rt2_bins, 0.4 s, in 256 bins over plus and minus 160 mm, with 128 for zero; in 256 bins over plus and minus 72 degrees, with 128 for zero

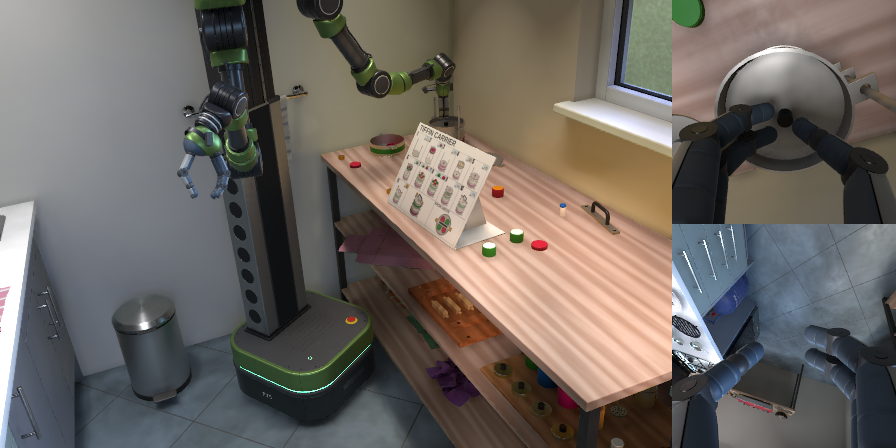R 351 -620 1180, 28 -42 -87, 36 88 -31, 36, tips 0 -27 145, 12 26 147, -12 26 147. L 224 797 914, 1 0 -100, -52 86 0, 13, tips 0 16 144, 12 -17 146, -12 -13 145. Base. Camera 1449 -1506 1762, -56 69 -45, 80 59 -9

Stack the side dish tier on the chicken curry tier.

0 128 128 128 128 128 128 182 128 128 128 128 128 128 128 128 128 84 70 133 132 130 121 216 128 130 128 128 127 128 128 127 128 128 128 128
